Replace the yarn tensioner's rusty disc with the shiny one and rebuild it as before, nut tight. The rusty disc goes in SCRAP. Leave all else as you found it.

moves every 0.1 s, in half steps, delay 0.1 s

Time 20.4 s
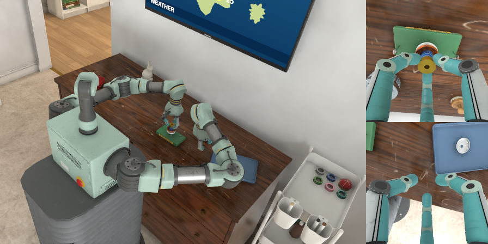C541 R560763523522595524565505424034t500475647i521512646m479512646e575728448 L523782573499600500400499502023t500519647i517491646m482490646e455737583

L500496498500510498500t500496499i496502499m504503499
L500496498500548498500t500501500i501500500m499500500
L498496500500590498500t500502500i502499500m498499500
L498498500500626500500t500503500i503498500m498498500
L498498500500640500500t500503500i504498500m497497500
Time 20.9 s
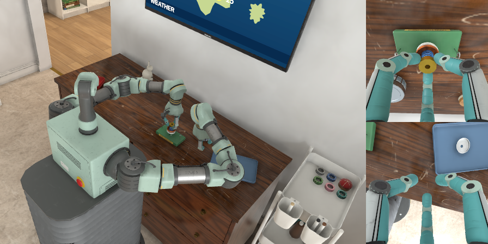C541 R560763523522595524565505424034t500475647i521512646m479512646e575728448 L523782572500600500402500522027t500522648i518490646m480490646e454735583

L498498500500644500500t500502499m498498500
L496498501500646500500t500503499i501499500m500499500
L496496501500646500500i501499500
L496496501500646500500t500501500m500499500
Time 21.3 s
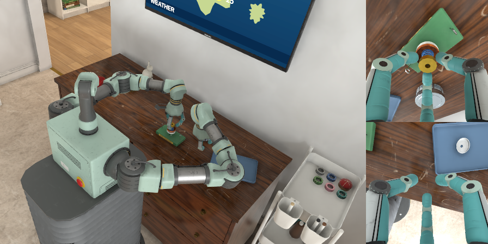C541 R561763523522595524565505424034t500475647i521512646m479512646e575728448 L523782572500600500447500585034t500525647i522488646m478488646e454730584

L498496498500646500500
L498498500500644500500m499500500
L498498498500646500500
L498498498498646500500
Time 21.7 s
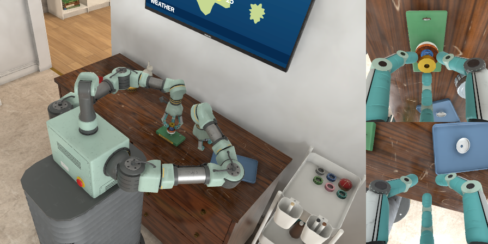C541 R560763523522595524565505424034t500475647i521512646m479512646e575728448 L523782573500600500525500597036t500526647i522487646m478487646e453724584

L496496499498646500500
L496496501498644500500
L496496501500644498500e504484497
L498498500500646498500
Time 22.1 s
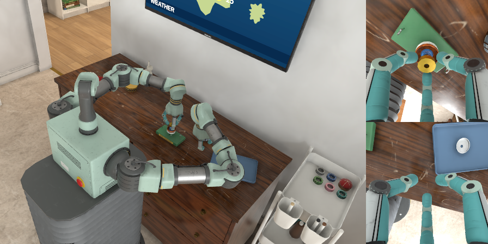C541 R560763523522595524565505424034t500475647i521512646m479512646e575728448 L523782572499600500588501548036t500526647i522487646m477487646e453720584

L498498498500646498500
L498498498500646500500
L498496498500646500500
L496496499500646500500
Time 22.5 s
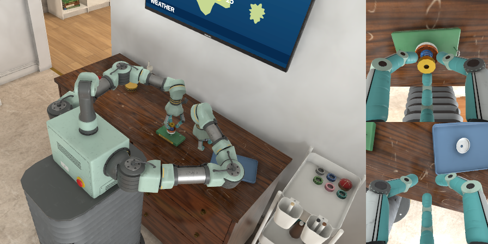C541 R560763523522595524565505424034t500475647i521512646m479512646e575729448 L523782573500600500595500470036t500526647i522487646m477487646e453717583

L496496501500646500500
L496498501500646500500
L498498500500646500500e505494495
L498498500500646500500
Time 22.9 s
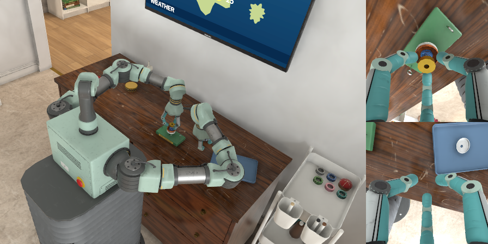C541 R560763523522595524565505424034t500475647i521512646m479512646e575728448 L523782572500600500543500410036t500526647i522487646m477487646e454713583

L498496498500644500500
L496496499500638500500
L496498499500600500500
hold
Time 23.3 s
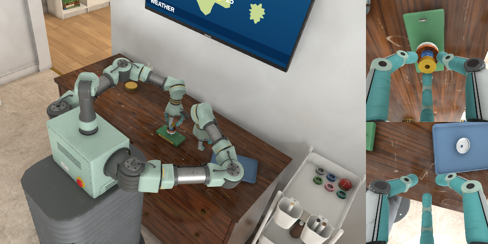C541 R560763523522595524565505424034t500475647i521512646m479512646e575729448 L523782573500600500465500406036t500526647i522487646m477487646e454711582

L498498500500520500500
hold
hold
hold
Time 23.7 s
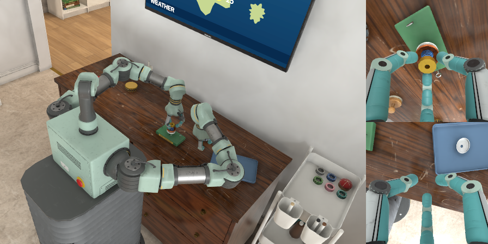C541 R560763523522595524565505424034t500475647i521512646m479512646e575729448 L523782573500600500443500418036t500526647i522487646m477487646e454711582

Lt500495500i496502500m504502500
L496498499500502500500
Lt500494500i496502500m504502500
L496498499500494500500t500494500i496502500m504502500
L498498500500456500500t500499500i496502500m500499500
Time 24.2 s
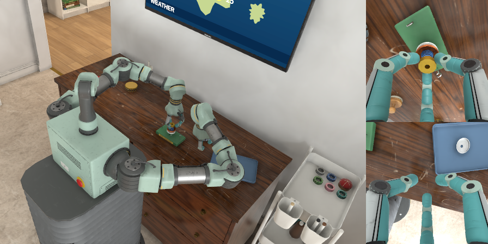C541 R560763523522595524565505424034t500475647i521512646m479512646e575729448 L523782573500600500443500418028t500522647i519489646m481489646e454711582

L498498500500410498500t500497499i498501499m502501499
L498498500500372498500t500493496i493504496m507505496
L496498501500356498500t500490496i491504495m510507495
L496496501500352500500
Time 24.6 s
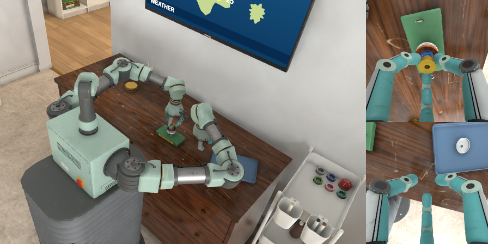C541 R560763523522595524565505424034t500475647i521512646m479512646e575729448 L523782572500600500477500403025t500520647i518490646m482488646e454711582

L498496498500352500500i491504496m510507496e502522502
L498496498500352500500m508507496
L498496498500350500500
L496496499500350500500
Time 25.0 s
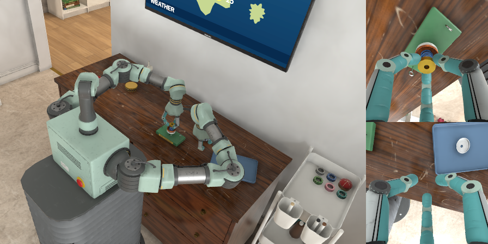C541 R561763523522595524565505424034t500475647i521512646m479512646e575729448 L523782572500600500555500417024t500519647i517490646m482489646e454714583

L496496499500350500500
L496496499500352500500
L496496499500352500500t500491496i489505495m509508495e504528501
L496496499500352500500t500490495i488506494m511509494
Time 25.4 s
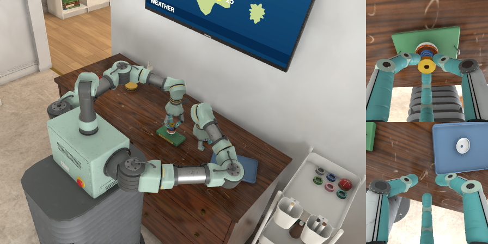C541 R561763523522595524565505424034t500475647i521512646m479512646e575729448 L523782573500600500599500485024t500519647i518490646m482489646e453717583

L498496498500350500500t500489495i486506494m512510494
L497496496500350500500
L497496496500350500500t500492497i491504496m508507496
L497496496502352500500t500491496i489505495m509508495
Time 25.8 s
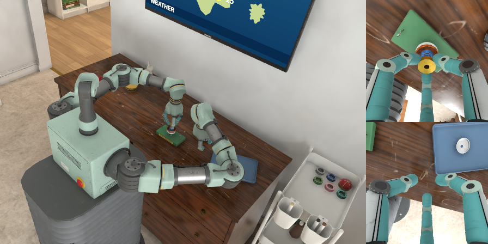C541 R560763523522595524565505424034t500475647i521512646m479512646e575729448 L523782573500600500578500563024t500519647i517490646m483489646e453721584

L497496496500352500500t500490495i488505494m510509494e506534499
L497496496500352500500t500488495i486506494m512510494
L500496498500350500500
L500496498500350500500m512509494
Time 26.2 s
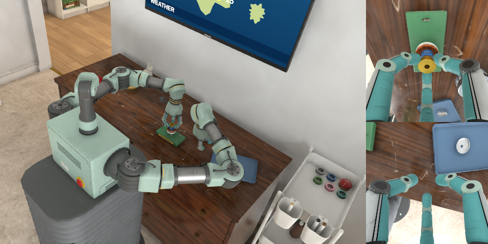C541 R560762523522595524565505424034t500475647i521512646m479512646e575728448 L523782573500600500506500600024t500520647i517490646m482490646e453725584

L500496498500352500500
L500496498500352500500
L500496498500352500500
L500496498500350500500
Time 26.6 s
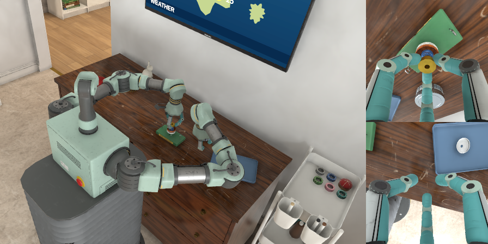C541 R560763523522595524565505424034t500475647i521512646m479512646e575728448 L523782573500600500431500572024t500520647i517490646m482490646e454730584

L498496498502358500500
L498496500502398500500
L498498500500442500500
hold
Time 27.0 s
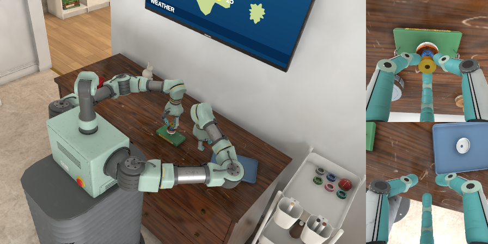C541 R560763523522595524565505424034t500475647i521512646m479512646e575728448 L523782572500600500400500502024t500520647i517490646m482490646e454734583

hold
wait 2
Lt500494497i494503497m506504497
L498496498500510500500t500499500i499500500m501500500
L498496498500548500500t500501500i501499500m499499500
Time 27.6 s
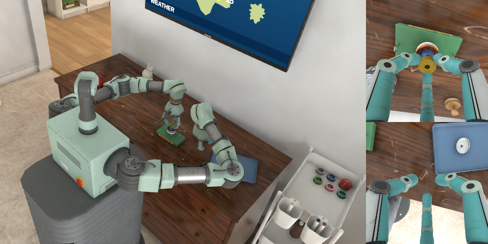C541 R560763523522595524565505424034t500475647i521512646m479512646e575728448 L523782573500600500400500493024t500520647i517490646m482490646e454735583

L498498498500592500500t500503500i502499500m498499500e502488500
L498498500500628498500t500504500i503498500m497498500
L498498500500644498500t500504500i504498500m497498500
L496496501500648498500t500503499m498498500
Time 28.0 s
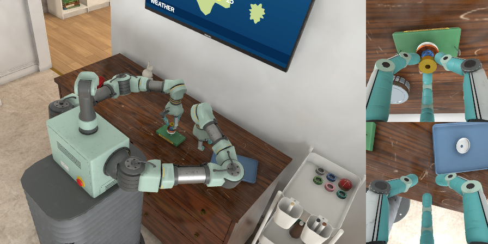C541 R561763523522595524565505424034t500475647i521512646m479512646e575728448 L523782572500600500405500531030t500524647i519489646m479489647e454733583

L496496501500648500500t500501499
L496496501500648500500
L498498498500650500500i501500500
L498498498500650500500
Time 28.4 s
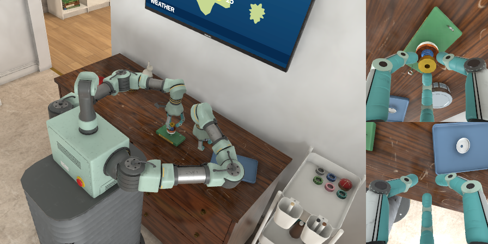C541 R560763523522595524565505424034t500475647i521512646m479512646e575728448 L523781573500600500459500591035t500526646i522487646m477487647e454728584

L498496498500650500500
L496496499500648500500
L498496500500648498500e504482497
L496498501500648498500
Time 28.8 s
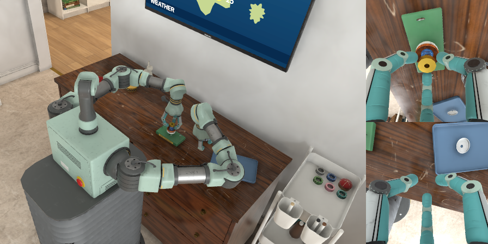C541 R560763523522595524565505424034t500475647i521512646m479512646e575728448 L523781572500600500540500592036t500526646i522487646m477487647e453722584

L498498500500650500500
L496498499500650500500
L498496498500650500500
L498496498500648500500
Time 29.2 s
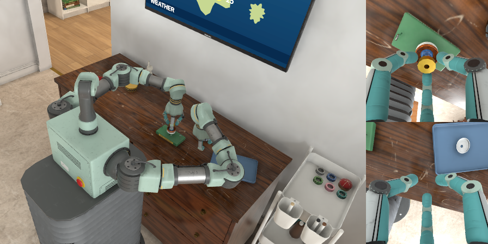C541 R560763523522595524565505424034t500475647i521512646m479512646e575728448 L523782573500600500595500532036t500526646i522487646m477487647e453719584

L498496500500648500500
L498498500500648500500
L496498501500650500500
L496498499500650500500
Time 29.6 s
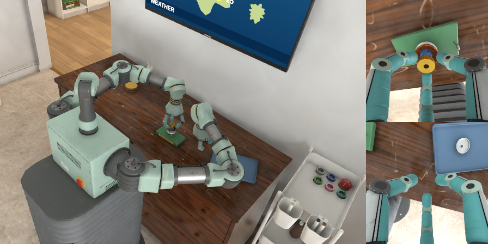C541 R560763523522595524565505424034t500475647i521512646m479512646e575728448 L523782572500600500588500452036t500526646i522487646m477487647e454715583

L496496499500650500500e502496498
L496498499498650500500
L498496500498648500500
L498498500498648500500
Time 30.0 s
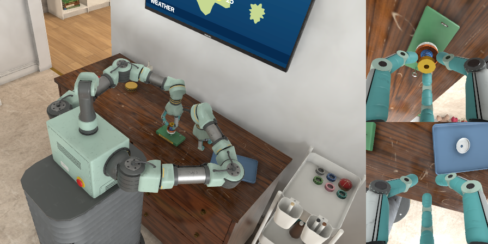C541 R560763523522595524565505424034t500475647i521512646m479512646e575728448 L523781572500600500523500403036t500526646i522487646m477487647e454713583

L498496500500642500500
L498498498500604500500
hold
L496498499
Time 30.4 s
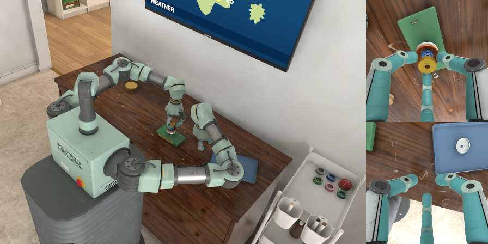C541 R560763523522595524565505424034t500475647i521512646m479512646e575728448 L523781573500600500448500414036t500526646i522487646m477487647e454711582

hold
hold
hold
L498498500500502500500t500496500i496502500m505503500
hold
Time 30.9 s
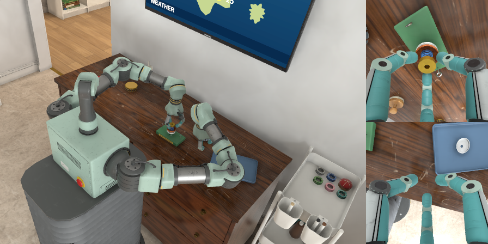C541 R560763523522595524565505424034t500475647i521512646m479512646e575728448 L523782572500600500441500419036t500526646i522487646m477487647e454711582

Lt500496500i496502500
L498498498500494498500t500496500i496502500m505503500
L498496498500454498500t500501500i496502500m501500500
L498496498500410498500t500499500i499501500m502501499
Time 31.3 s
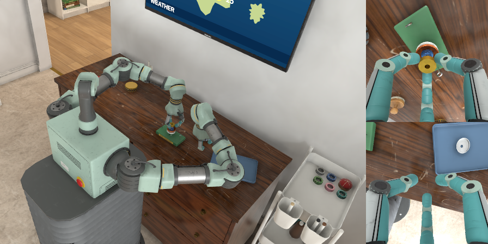C541 R560763523522595524565505424034t500475647i521512646m479512646e575728448 L523782573500600500440500420027t500522647i518489647m481489647e454711582

L496498499500372500500t500495498i495503497m507505496
L496498499500358500500t500491497i490506495m512508494
L496498499500352500500t500490496i488506494m513509493
L498496498500352500500t500493497i490504495m510507495
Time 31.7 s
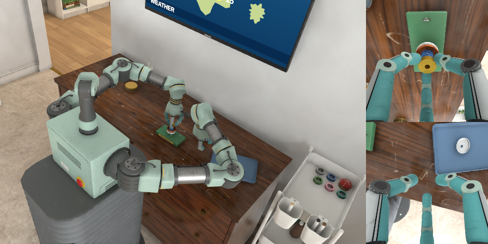C541 R561763523522595524565505424034t500475647i521512646m479512646e575728448 L523782573500600500494500400025t500521646i517491646m482489647e454712582

L498496498500350500500
L498496498500350500500t500493497i489505495m511509495e502522502
L498496498500350500500m510509495
L498496498500352500500t500492497i488506495m511510494
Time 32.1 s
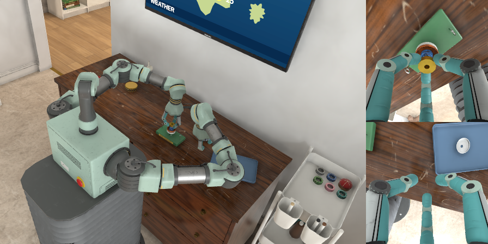C541 R560763523522595524565505424034t500475647i521512646m479512646e575728448 L523782573500600500569500428024t500520646i517491646m483488647e453714583

L498496498500352500500t500491496i486506493m513510493
L498496498500352500500
L498496498502350500500e500530502
L498496498502350500500
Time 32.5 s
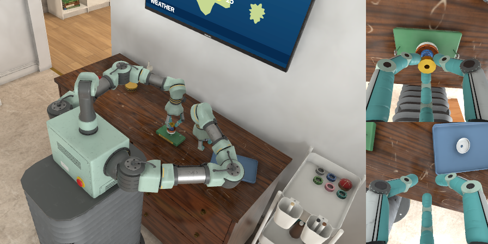C541 R560763523522595524565505424034t500475647i521512646m479512646e575728448 L523781573500600500600500502024t500520646i517491646m483488647e453717584

L497496496500350500500
L498496498500352500500
L500496498500352500500
L500496498500352500500
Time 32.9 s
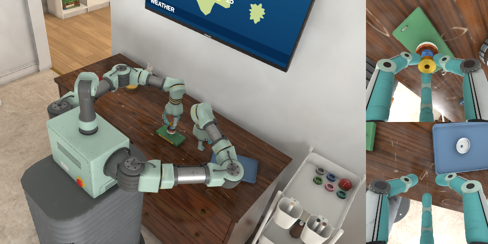C541 R560763523522595524565505424034t500475647i521512646m479512646e575728448 L523781573500600500566500576024t500520646i517491646m483489647e453722584

L500496498500350500500
L500496498500350500500
L500496498502352500500
L500496498502352500500
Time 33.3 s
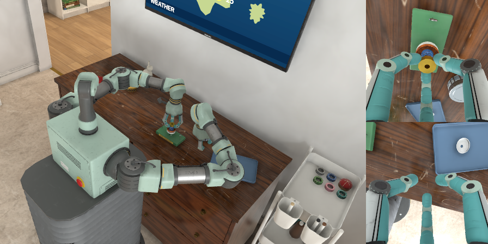C541 R560763523522595524565505424034t500475647i521512646m479512646e575728448 L523781573500600500488500599024t500520646i517491646m483489647e453725584

L498496498502352500500e505534495
L498496498500350500500
L498496498500350500500
L498496500500358500500t500491496i488503495m511509494
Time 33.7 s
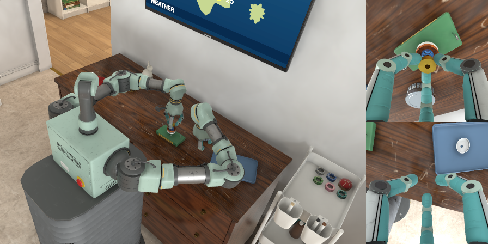C541 R560763523522595524565505424034t500475647i521512646m479512646e575728448 L523781572500600500419500559024t500521646i517491646m483489647e454730584

L498496498500398500500t500493497i490502496m508507495
L498496498500442500500
Lm509507495
Lm510507495
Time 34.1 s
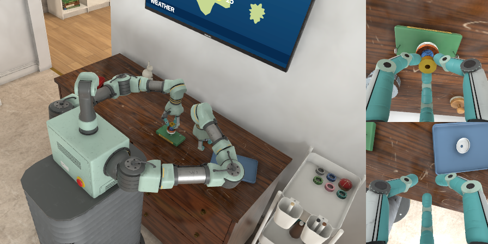C541 R560763523522595524565505424034t500475647i521512646m479512646e575728448 L523781572500600500400500499024t500521646i517490646m482489647e454734583

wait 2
Lt500496499i496502499m505503498
L498496500500510498500t500501500i499500500m501500500
L498496500500548498500t500502500i501499500m499499500
L496498501500592498500t500503500i502498500m498499500
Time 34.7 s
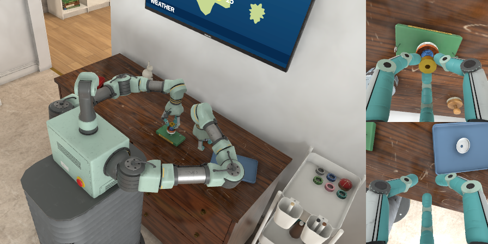C541 R560763523522595524565505424034t500475647i521512646m479512646e575728448 L523781572500600500400500497026t500522647i517490646m482489647e454734583

L496498501500628500500t500503500i503498500m497498500
L496498501500642500500
L498496500500646500500t500501500i503499500e502472500
L498498500500648500500
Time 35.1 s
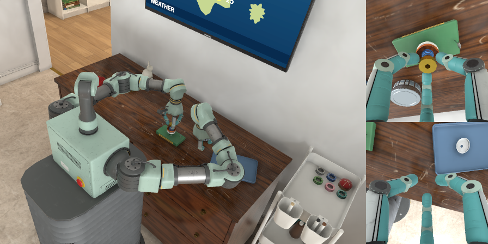C541 R560763523522595524565505424034t500475647i521512646m479512646e575728448 L523781572500600500415500553032t500525647i520488646m479487647e454730584

L498496498500648500500
L496498499500648500500
L496496501500648500500
L496498501500648500500
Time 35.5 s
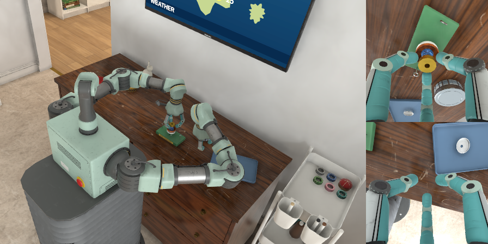C541 R560763523522595524565505424034t500475647i521512646m479512646e575728448 L523781572500600500481500598034t500525647i522488646m478487647e454725584

L498496500500650498500i501500500
L498498498500648500500e500486498
L498496498500648500500
L496498499500648500500
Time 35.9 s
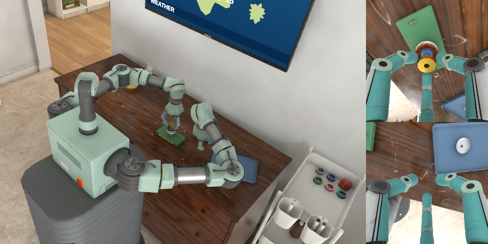C541 R560763523522595524565505424034t500475647i521512646m479512646e575728448 L523781573500600500560500580035t500525647i522488646m478487647e453721584

L496498499500650500500
L496498501500650500500
L498496500500648500500
L498498498498648500500
